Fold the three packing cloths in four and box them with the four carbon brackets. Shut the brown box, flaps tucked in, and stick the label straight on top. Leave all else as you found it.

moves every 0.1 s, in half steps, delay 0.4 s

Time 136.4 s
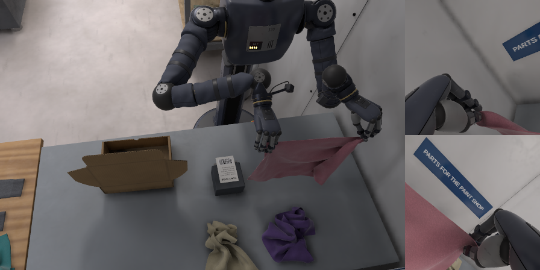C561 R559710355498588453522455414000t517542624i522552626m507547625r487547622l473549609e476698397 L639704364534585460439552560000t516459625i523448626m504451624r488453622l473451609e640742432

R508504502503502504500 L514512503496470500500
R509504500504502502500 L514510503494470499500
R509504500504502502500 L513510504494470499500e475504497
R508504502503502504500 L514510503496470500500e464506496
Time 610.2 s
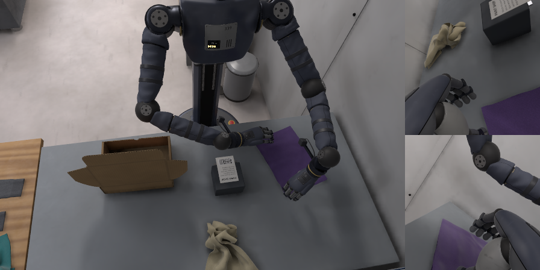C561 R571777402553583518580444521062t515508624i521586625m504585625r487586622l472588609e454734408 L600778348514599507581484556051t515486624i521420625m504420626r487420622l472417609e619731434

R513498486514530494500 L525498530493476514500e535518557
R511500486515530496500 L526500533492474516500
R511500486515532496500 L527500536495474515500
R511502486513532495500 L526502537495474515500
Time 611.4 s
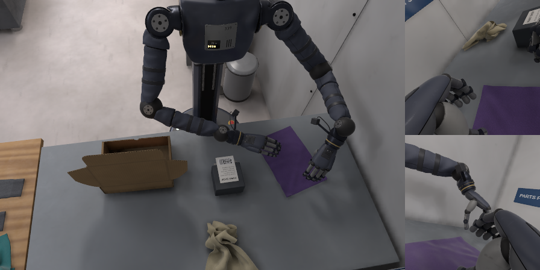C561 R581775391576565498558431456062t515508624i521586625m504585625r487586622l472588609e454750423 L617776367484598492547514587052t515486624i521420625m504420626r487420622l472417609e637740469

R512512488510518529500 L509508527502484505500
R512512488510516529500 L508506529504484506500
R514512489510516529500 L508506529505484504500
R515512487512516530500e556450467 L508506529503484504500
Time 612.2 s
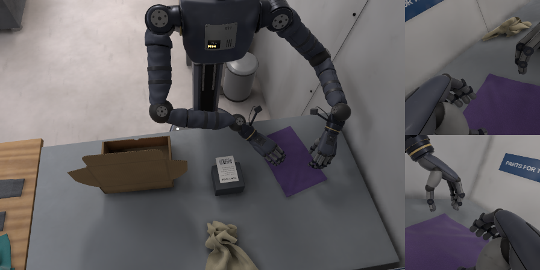C561 R586779384553584488554455429062t515508624i521586625m504585625r487586622l472588609e468734407 L623778380476596487519518597052t515486624i521420625m504420626r487420622l472417609e640741488

R512508490511516528500e556498514 L504506520503484504500
R511510492511516528500e554508522 L503506517502486505500
R511520492510512525500e554512526 L504508520503488504500
R511530492512508521500e550508525 L502512523504492502500
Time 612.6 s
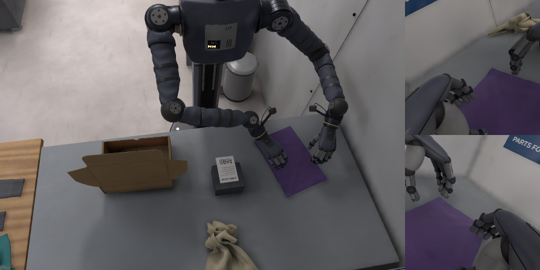C561 R588783382532594490553473419062t515508624i521586625m504585625r487586622l472588609e481725403 L624779385474595486507517598052t515486624i521420625m504420626r487420622l472417609e640741495

R508526493510504516500 L500510518502494501500
R504516495506502510500 L498508508
R501508498504502506500
hold
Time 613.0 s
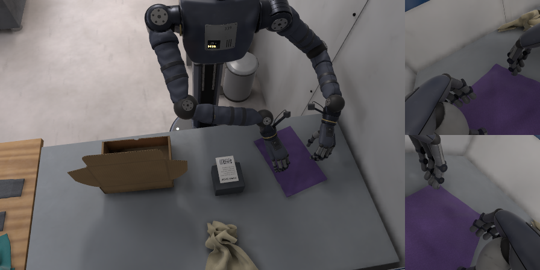C561 R590786380512599496547490412062t515508624i521586625m504585625r487586622l472588609e492726407 L625780389473595485496515599052t515486624i521420625m504420626r487420622l472417609e638742500

hold
R498498499
R498500499
R498506499
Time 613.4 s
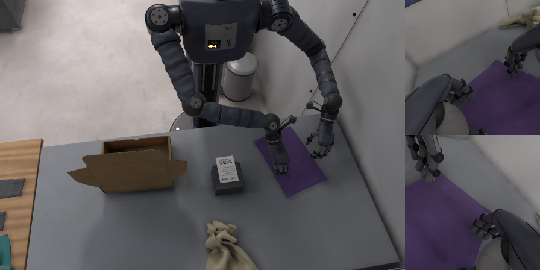C561 R591790379503600502545500411062t515508624i521586625m504585625r487586622l472588609e499726410 L625782392473595485493514599052t515486624i521420625m504420626r487420622l472417609e637742503

R500516500
R500518500
R499518502
R499512502e498514508
hold
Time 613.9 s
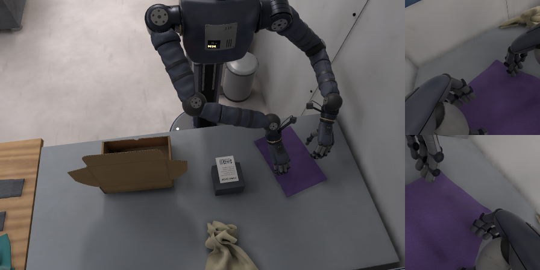C561 R591791379503600502545500411062t515508624i521586625m504585625r487586622l472588609e499726410 L625782392473595485494514599052t515486624i521420625m504420626r487420622l472417609e638742503

hold
hold
hold
R500502500
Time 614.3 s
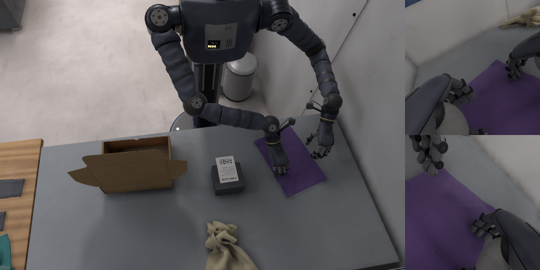C561 R591794379503600502545500411062t515508624i521586625m504585625r487586622l472588609e499728411 L625782392473595485494514599052t515486624i521420625m504420626r487420622l472417609e638742502

R500504500
R500504500
R500504500m500501500
hold
R499506502
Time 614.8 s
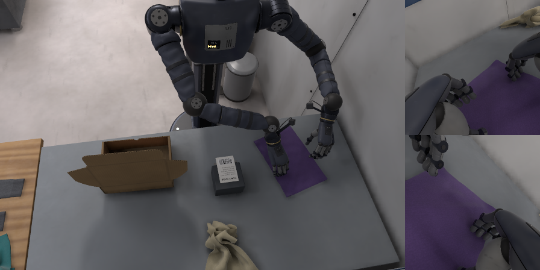C561 R591794379503600501545500411062t515508624i521586625m504585625r487586622l472588609e499729412 L625782392473595485494514599052t515486624i521420625m504420626r487420622l472417609e638742502

hold
hold
Rm501502501
hold
Rt500505500i500496500m500497501r500496500l500496500
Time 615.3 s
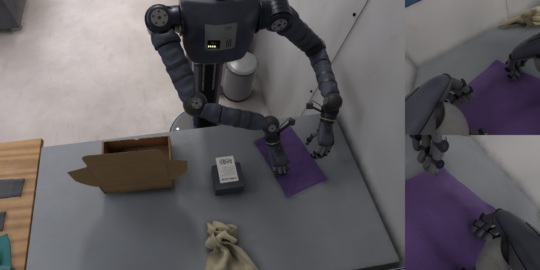C561 R591795379503600501545499411062t515508624i521586625m504585625r487586622l472588609e500729412 L625782392473595485494514599052t515486624i521420625m504420626r487420622l472417609e638742502

Rt500506500i500495500m500495500r500495500
R500506500i500495500r500495500l500496500
Rt500505500i500495500m500495500r500495500l500496500
Rt500504500i500495500m500496500r500495500l500496500 L500500500
R497508501t500504500i500495500m500496501r500495500l500496500
Rt500504500i500495500m500496501r500495500l500496500
Rt500504500i500495500m500496501r500495500l500496500
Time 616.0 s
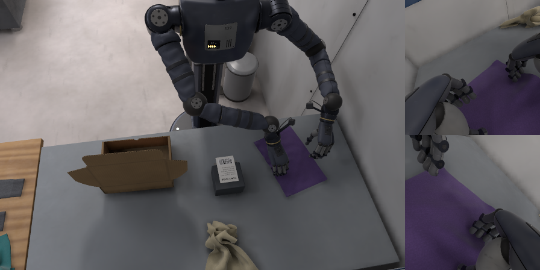C561 R591795379503600501545499411054t515512624i521581625m504582625r487581622l472584609e500729412 L625782392473595485494514599052t515486624i521420625m504420626r487420622l472417609e638742502

Rt500504500i500495500m500496500r500495500l500496500
Rt500504500i500495500m500496500r500495500l500496500
Rt500504500i500495500m500496500r500495500l500496500
Rt500504500i500495500m500496501r500495500l500496500
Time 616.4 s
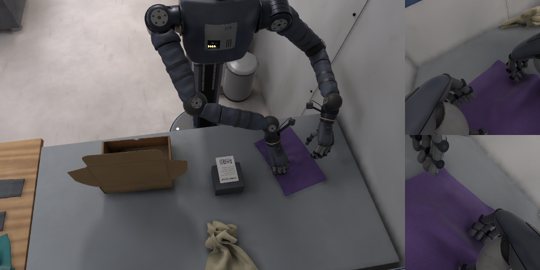C561 R591795379503600501545499411046t515516624i521576625m504578625r487575622l472579610e500729412 L625782392473595485494514599052t515486624i521420625m504420626r487420622l472417609e638742503

R498506499t500504500i500495500m500496501r500495500l500495500
Rt500505500i500494500m500496501r500495500l500495500
Ri500494500m500496500r500495500l501494500
R499508502t500505500i500494500m500496500r500495500l501494500
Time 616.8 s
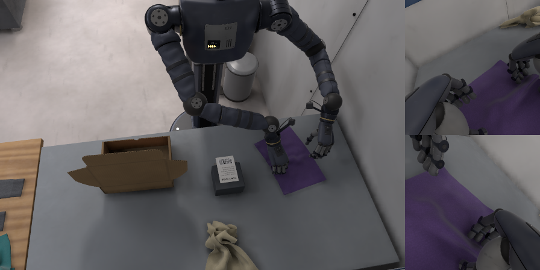C561 R591795379503600501545499411038t515519624i521570625m504573624r487569622l472573610e500729412 L625782392473595485494514599052t515486624i521420625m504420626r487420622l472417609e638742503

Rt500505500i500494500m500496501r500495500l500494500 L500500500
Rt500505500i500494500m500496501r500494500l500494500
Rt500505500i500493500m500496501r500494500l500494500
Rt500506500i500493499m500496500r500494500l500494500
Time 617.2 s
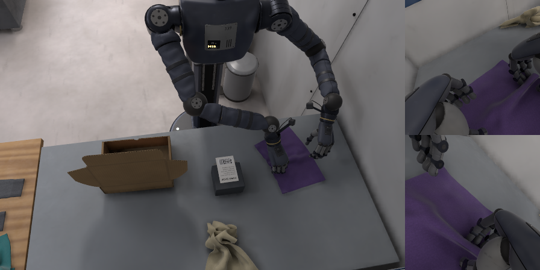C561 R591795379503600501545499411029t515522624i521565626m504568625r487564622l472568610e500729412 L625782392473595485494514599052t515486624i521420625m504420626r487420622l472417609e638742503

R497508501t500506500i500493499m500496500r500494500l500494500
Rt500506500i500493499m500496500r500494500l500494500
Rt500506500m500496501r500494499l500494500
Rt500506500i500495499m500496501l500495499
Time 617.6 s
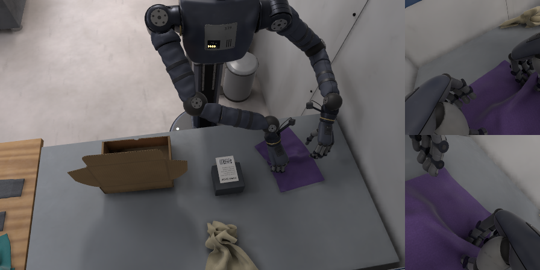C561 R591795379503600501545499411017t515527625i521557626m504562625r487556622l472560610e500729412 L625782392473595485494514599052t515486624i521420625m504420626r487420622l472417609e638742503

Rt500507500m500496501
Rt500505499m500495500
Rt500503499m500495500
R498508499m500495500
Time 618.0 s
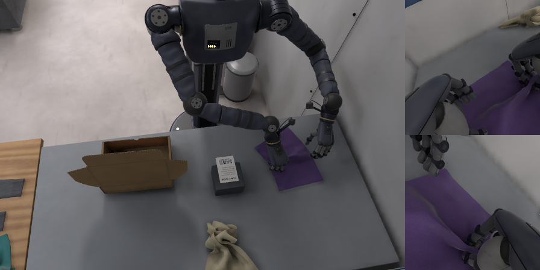C561 R591795379503600501545500411006t515533625i521551626m504556625r487549622l472552610e500729412 L625782392473595485494514599052t515486624i521420625m504420626r487420622l472417609e638742503

Rt500512497i499495498m500499499
Rt502525491i499489495m500497497
Rt504536484i498483492m500494496
Rt504538482i498481491m501492496
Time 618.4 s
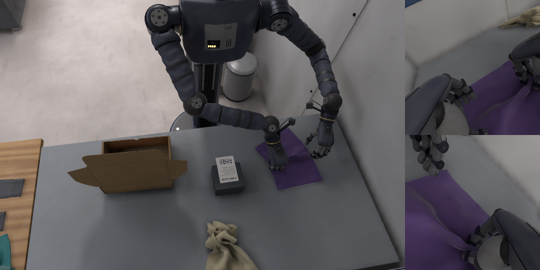C561 R591795379503600502545500411001t515534625i521550626m504551625r487547621l472549609e500729412 L625782392473595485494514599052t515486624i521420625m504420626r487420622l472417609e638742503

Rt504536482
hold
Ri498479490
R498508499
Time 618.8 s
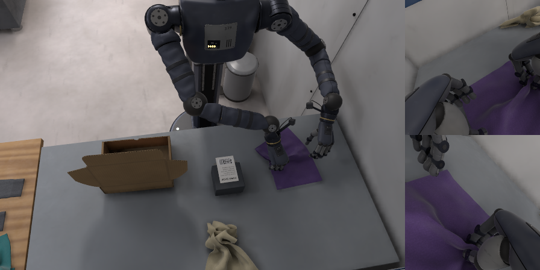C561 R591795380503600502545500411000t515537625i522550626m503550625r487547621l472549609e500729412 L625782392473595485494514599052t515486624i521420625m504420626r487420622l472417609e638742503

hold
R498510499
hold
R498508499
